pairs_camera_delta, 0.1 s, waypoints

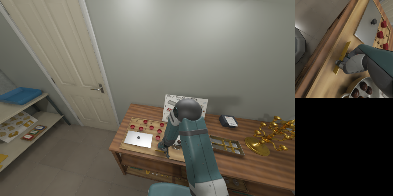R 158 441 824, 51 69 51, -75 7 66, 0, tips 36 51 118, 22 48 122, 6 40 64. Base. Camera 890, 0 -78 -63

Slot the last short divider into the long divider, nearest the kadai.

position x=+0 y=-8 z=-6 rotation rx=+0.2 ry=+0.1 rz=+0.3 thumb thumb_x=-6 thumb_y=+6 thumb_z=-2 index index_x=-1 index_y=-4 index_z=-2 middle middle_x=+0 middle_y=+1 middle_z=+1 | base forward=+0 left=+0 turn_left=+0.0
